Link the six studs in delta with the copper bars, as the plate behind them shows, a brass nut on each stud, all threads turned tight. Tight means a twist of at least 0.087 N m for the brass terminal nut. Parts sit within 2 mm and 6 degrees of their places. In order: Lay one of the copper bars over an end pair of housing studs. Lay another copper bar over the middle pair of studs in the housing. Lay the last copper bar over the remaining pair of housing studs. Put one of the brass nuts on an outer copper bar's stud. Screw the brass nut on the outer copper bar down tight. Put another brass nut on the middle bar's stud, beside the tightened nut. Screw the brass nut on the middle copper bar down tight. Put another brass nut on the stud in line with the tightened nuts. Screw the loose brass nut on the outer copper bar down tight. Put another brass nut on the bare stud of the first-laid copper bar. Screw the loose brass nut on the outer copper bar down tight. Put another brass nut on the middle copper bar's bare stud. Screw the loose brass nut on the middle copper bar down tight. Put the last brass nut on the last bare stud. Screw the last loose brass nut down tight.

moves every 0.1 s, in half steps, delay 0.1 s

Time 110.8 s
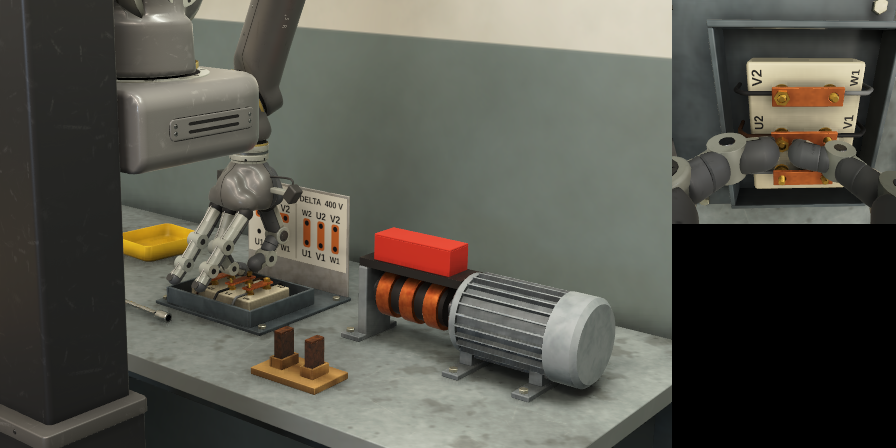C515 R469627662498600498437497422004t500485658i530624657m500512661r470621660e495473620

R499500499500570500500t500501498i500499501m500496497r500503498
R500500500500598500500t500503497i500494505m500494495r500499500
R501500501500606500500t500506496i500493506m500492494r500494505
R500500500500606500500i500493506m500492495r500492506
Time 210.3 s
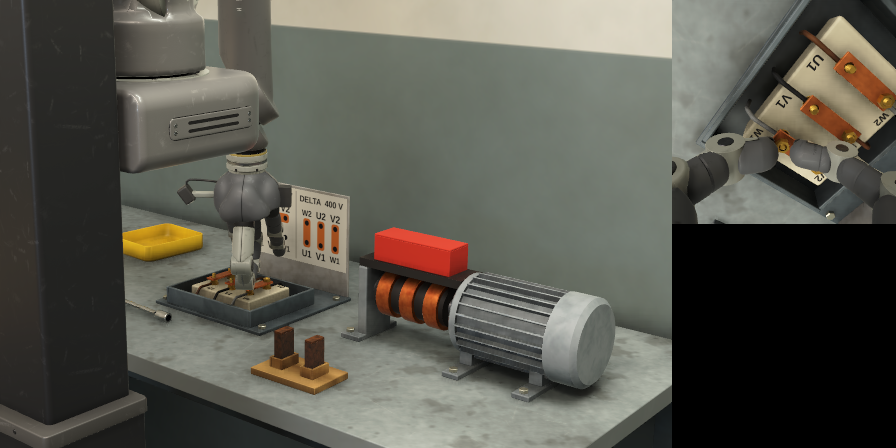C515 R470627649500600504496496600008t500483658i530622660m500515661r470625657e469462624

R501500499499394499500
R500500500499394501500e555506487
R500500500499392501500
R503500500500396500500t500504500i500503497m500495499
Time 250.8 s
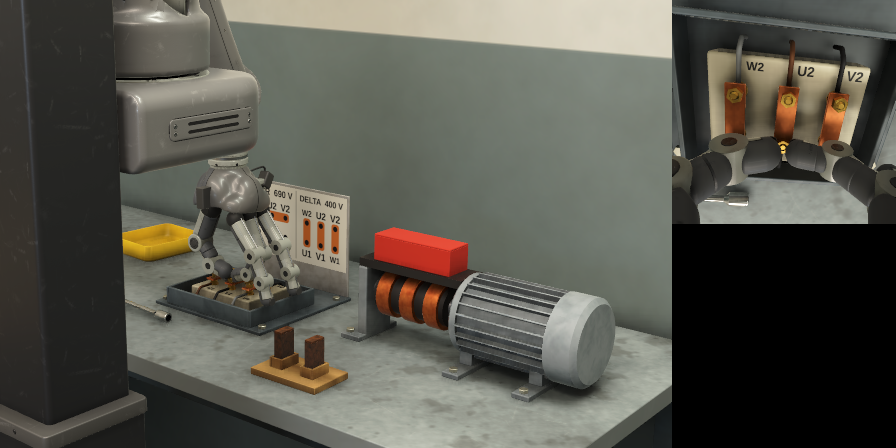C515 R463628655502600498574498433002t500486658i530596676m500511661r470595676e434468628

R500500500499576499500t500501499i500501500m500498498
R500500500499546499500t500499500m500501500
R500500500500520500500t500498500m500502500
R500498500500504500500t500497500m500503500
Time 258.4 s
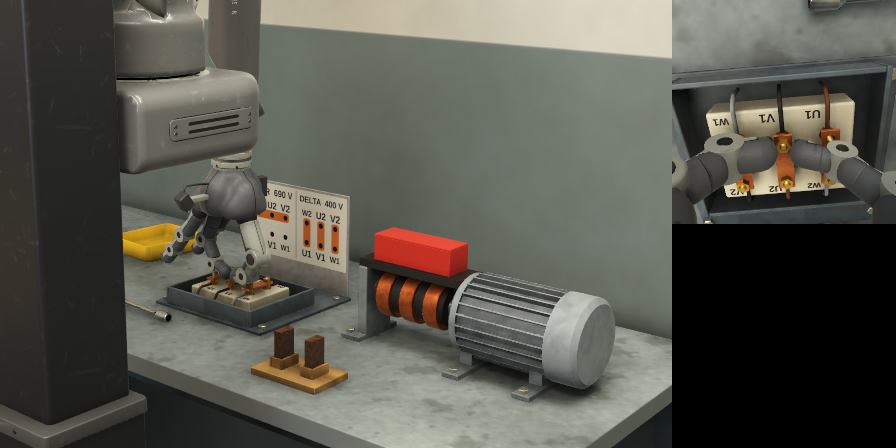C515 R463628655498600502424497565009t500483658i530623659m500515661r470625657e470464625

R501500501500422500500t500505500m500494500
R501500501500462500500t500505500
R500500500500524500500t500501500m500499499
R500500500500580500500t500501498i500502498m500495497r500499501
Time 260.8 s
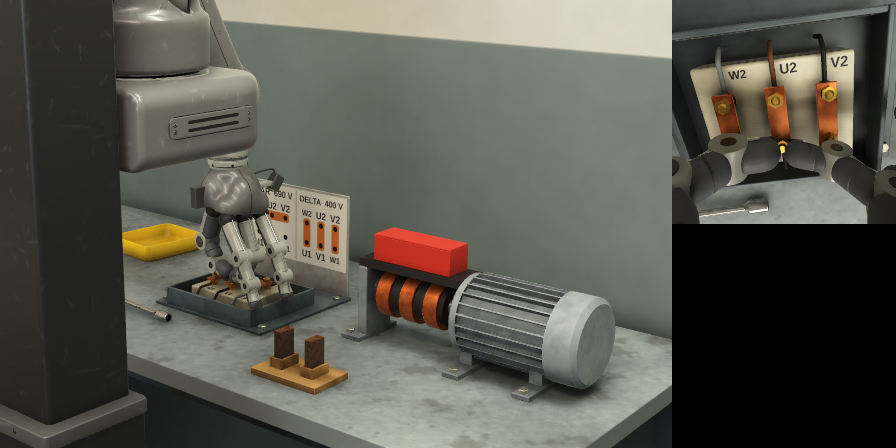C515 R463628655502600498558497419002t500485658i530595676m500511661r470599675e430470628

R500498500500520500500t500497500m500502500
Rt500496500m500503499
Rt500498500i500502499m500503500r500502499
Ri500515492r500513492
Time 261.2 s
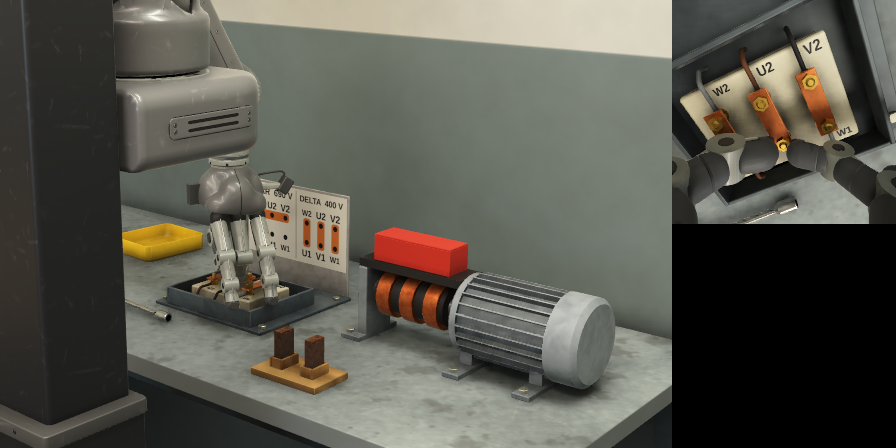C515 R463628655501600498539497408006t500483658i530596676m500513661r470599675e427471627

R500500500500492500500t500501500i500518489m500501500r500519488
R501500499500456500500i500519487r500518487
R501500499500416500500i500515489r500511491
R503500500500400500500i500510492r500507494
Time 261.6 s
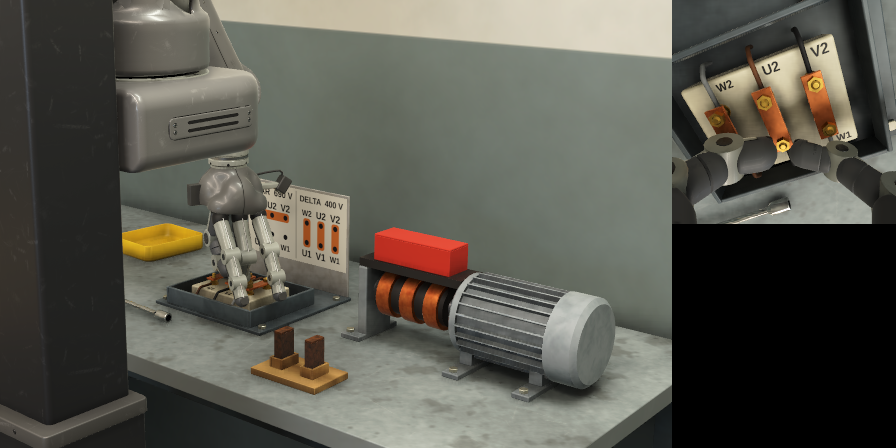C515 R463628655501600498553497415009t500483658i530613666m500514661r470616664e429470627

R501500501500398500500i500506495r500505496
R499500499500398500500
R500498500500404500500t500504500m500495500r500501499
R500498500500428500500t500505500m500494500
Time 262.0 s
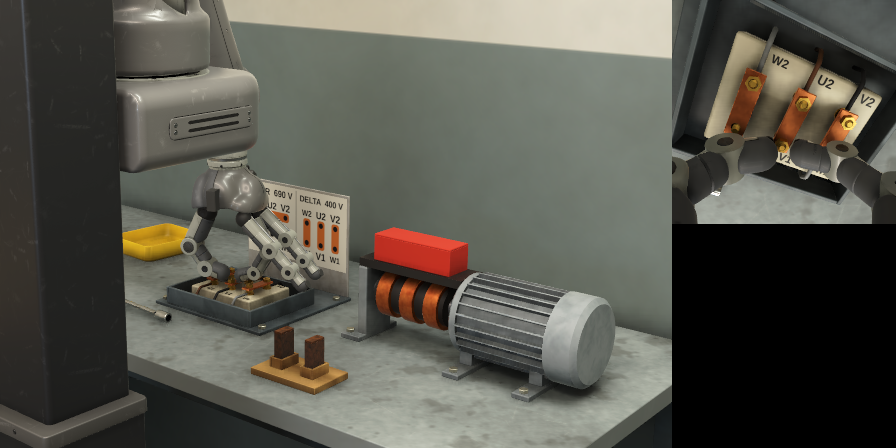C515 R463628655503600500599497487008t500483658i530624657m500514661r470625657e443465628

R500500500500458500500t500505500
R500500500500496500500t500501499m500497498
R500500500500530500500t500506495i500496503m500489492r500501499
R500500500500564500500t500511492i500493506m500480486r500497502
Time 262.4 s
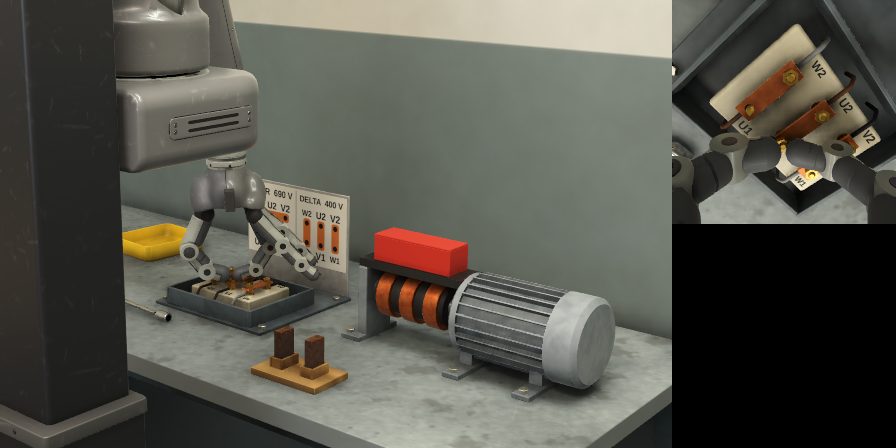C515 R463628655503600500599497512003t500486659i530624657m500512662r470621660e444465627

R500500500500588500500t500515490i500492506m500476483r500494505
R500500500500592500500i500492506r500493505
R500500500500588500500t500516490i500492506m500475483r500495504
R500500500500586500500i500492505r500496503
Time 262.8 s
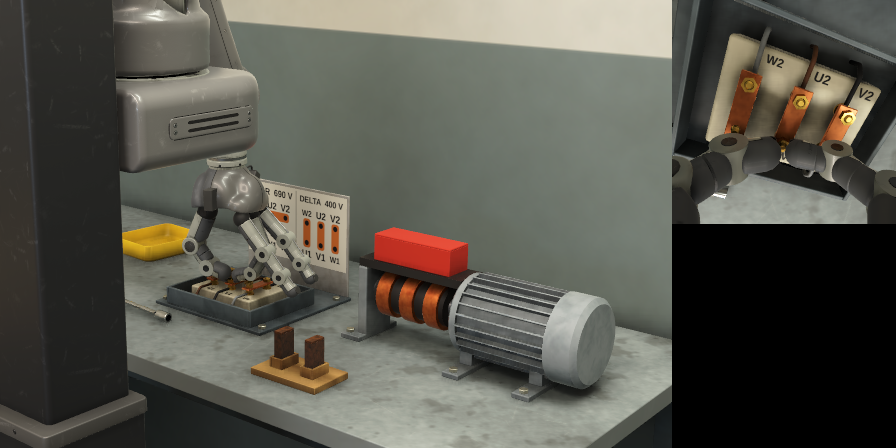C515 R463628655502600499589497454002t500486658i530616664m500511661r470614666e436467628

R500500500500586500500i500492505r500494504
R500500500500584500500i500492505r500497502
R500502500500578500500i500492505
R500502500500548500500i500492505r500498501
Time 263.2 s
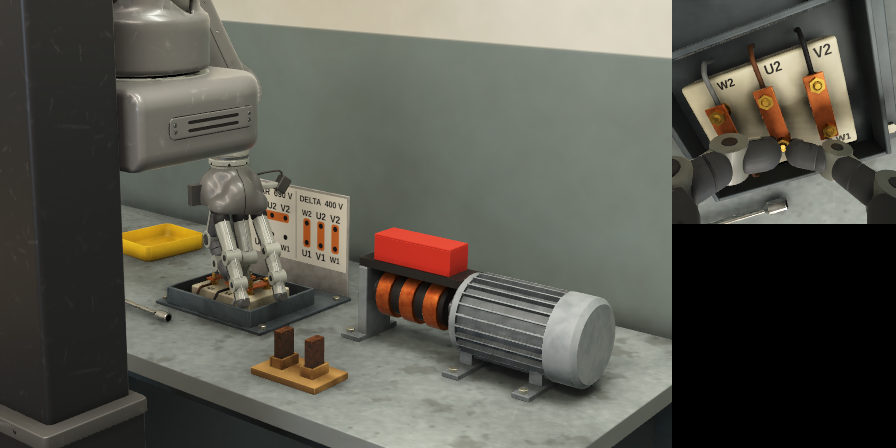C515 R463628655501600497541497409003t500486659i530606670m500511661r470607671e427471627

R500502500499516499500t500516489i500492504m500474482
hold
Rr500497501
Rt500512492m500480487r500498501
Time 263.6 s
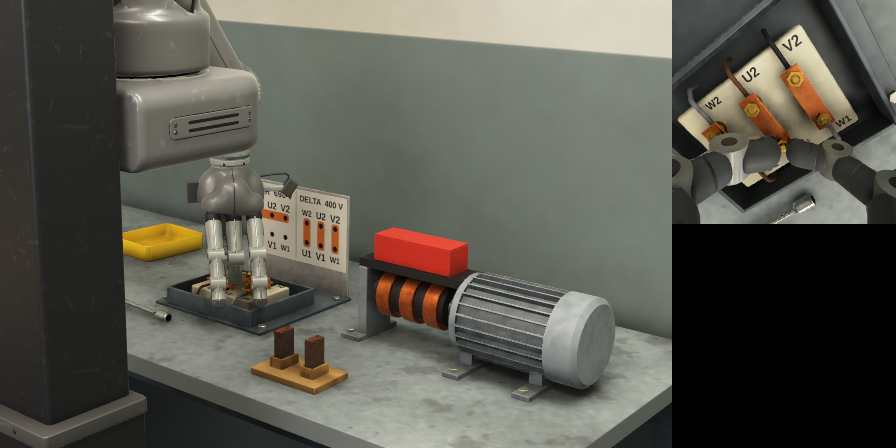C515 R463628655500600497520497402003t500485659i530597675m500512662r470605672e423473627

R500500500t500504497i500501500m500492496r500501500
Rt500499500m500501500r500502499
R500498500t500498500m500502500
Rt500496500m500504500r500501499
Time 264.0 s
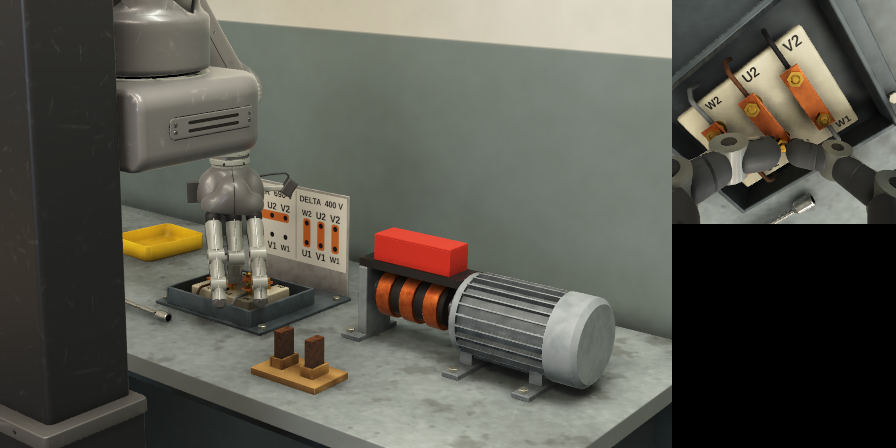C515 R463628655501600497521497402003t500485659i530597676m500512662r470607671e423473627

Rt500495500i500503498m500506500r500508495
Rt500497499i500515491m500504499r500509494
Rt500499499i500520488m500501499r500516489
R501496499i500518488m500500499r500510493
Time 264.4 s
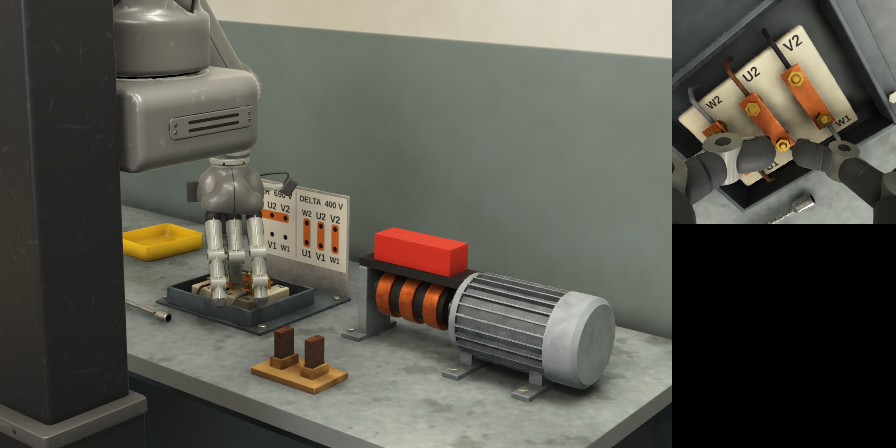C515 R463627655501600497521497402013t500481659i530602673m500517661r470607671e423473627

R504472498i500512490r500509493
R508442500i500505496r500507494
R524420500500490500500i500503497r500505496
R545412500500474500500i500504497
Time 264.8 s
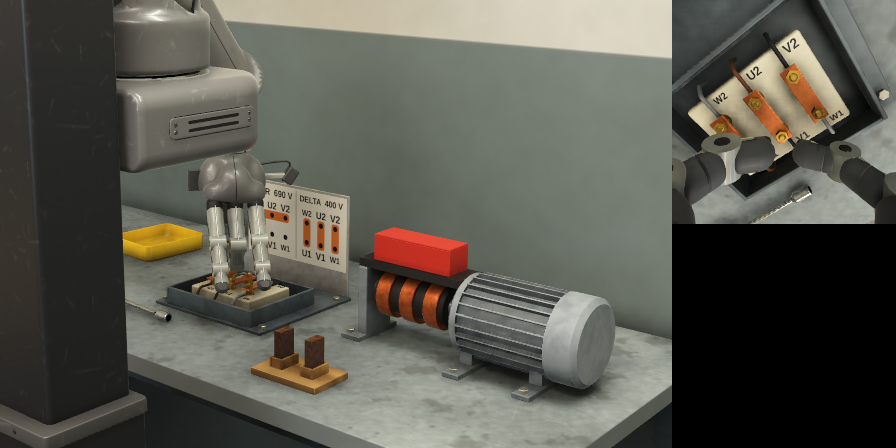C515 R464621655501600497521497402012t500481658i530618663m500517660r470618663e423468624

R568422502499446501500i500505496r500505496
R584440503499420501500i500509492r500504496
R587460503499406501500i500505496
R581476503499400501500i500502498r500503497
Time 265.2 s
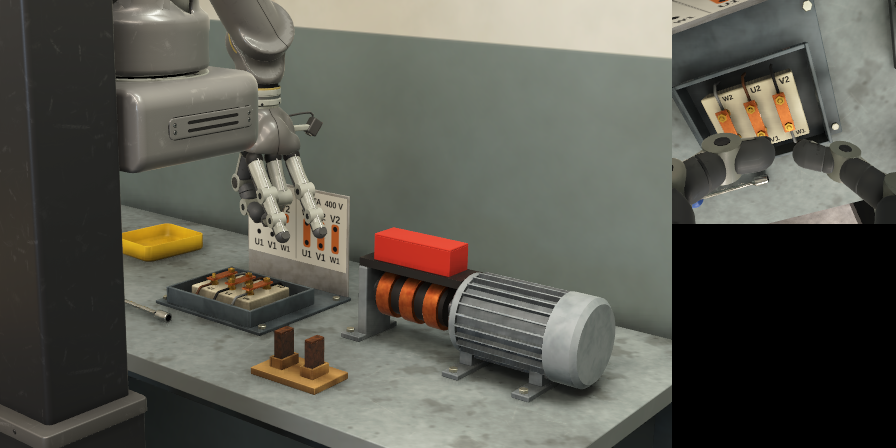C515 R478604655501600498558497418012t500481658i530622659m500517660r470622659e434454619

R574486502499398499500r500504496
R568492502499398499500i500501499
R565496502497398500500i500503497
R565498502497400500500
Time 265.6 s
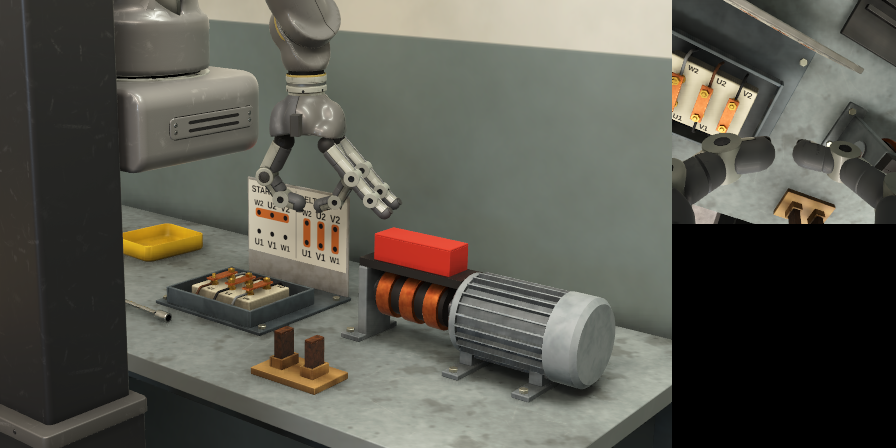C515 R495600655503600498599497484012t500481658i530622659m500517660r470622660e454449618

R564500501500400500500
R561502501500400500500
R562506500499398499500
R562508502499398499500
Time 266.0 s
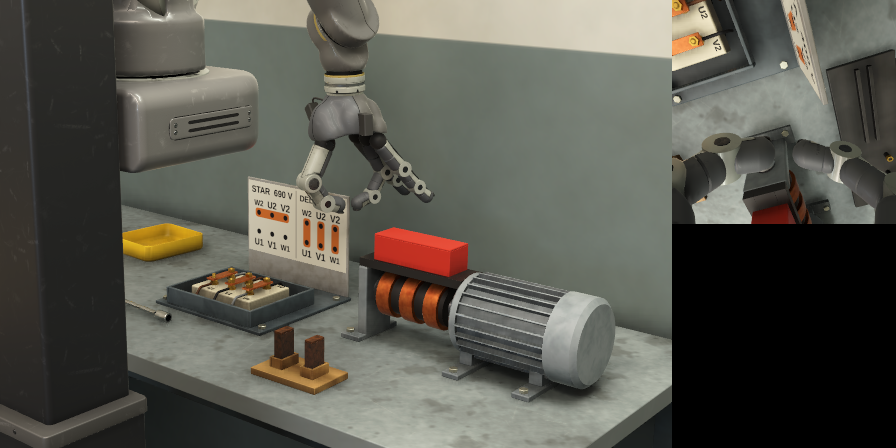C515 R509600655504600500581497559012t500481658i530622659m500517660r470622660e472448614

R565510502500398500500
R567512501501400499500
R571514499501400499500
R574518502501400499500
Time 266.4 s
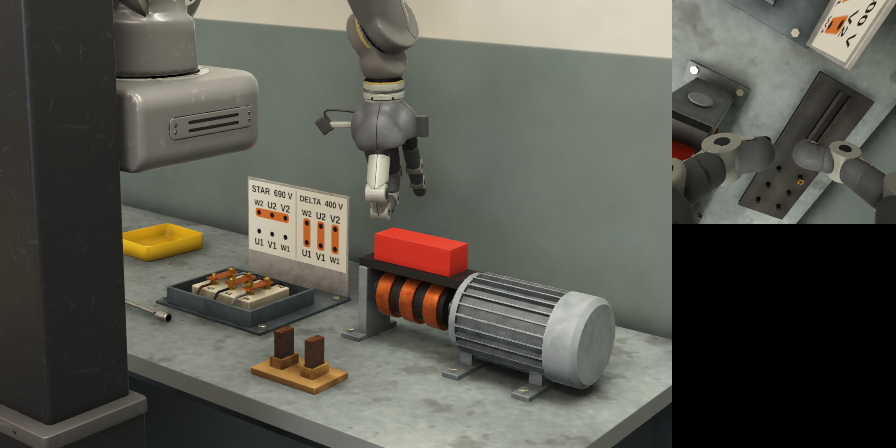C515 R523602656504600503514497599012t500481658i530622659m500517660r470622660e491451608

R581524503501404499500
R585528501501410499500
R589534502501426499500
R595544502501446499500
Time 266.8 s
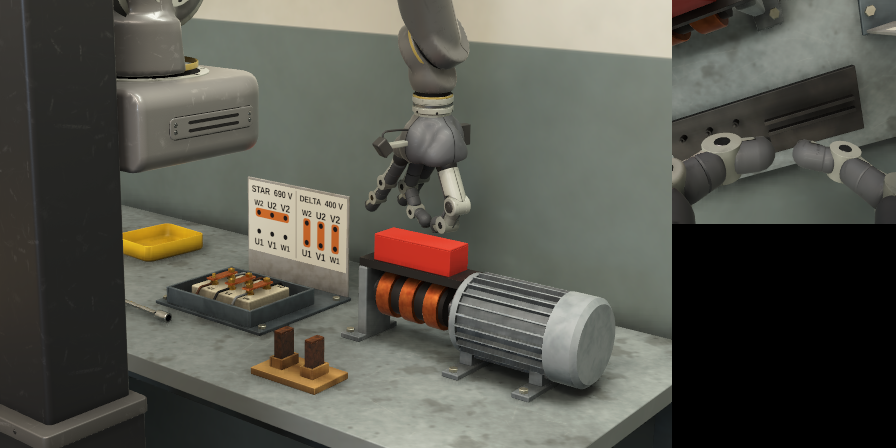C515 R541608656502600505443497582012t500481658i530622659m500517660r470622660e511460600

R587554503500470500500
R572558503
R548556503
R523548502
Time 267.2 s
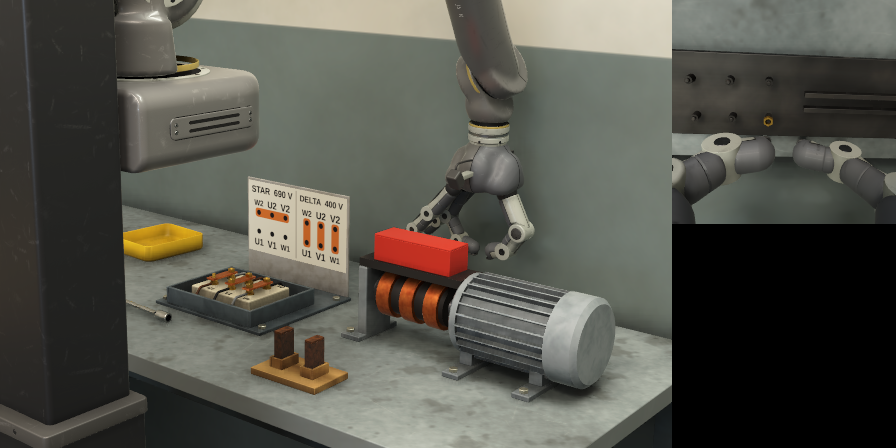C515 R560619656500600505423497564012t500481658i530622659m500517660r470622660e524477596

R507528501
hold
R499500499501500499500
R499500499
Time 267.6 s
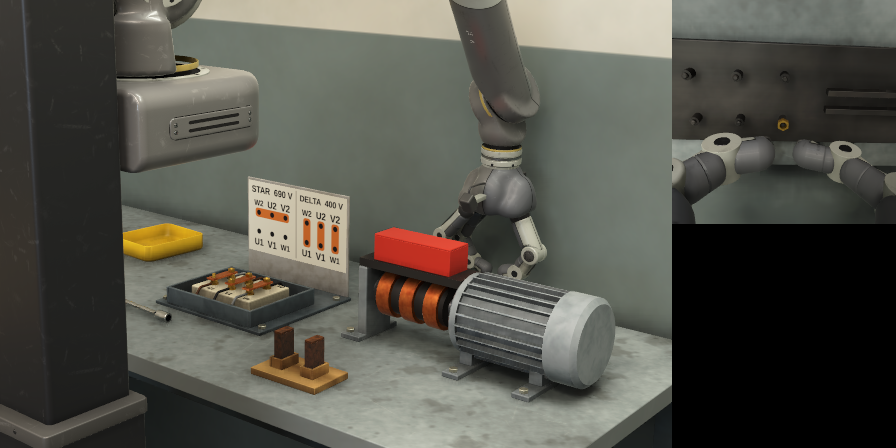C515 R564626656500600505424497564012t500481658i530622659m500517660r470622660e526484597

hold
R500510500
R500522500
R500528500500498500500
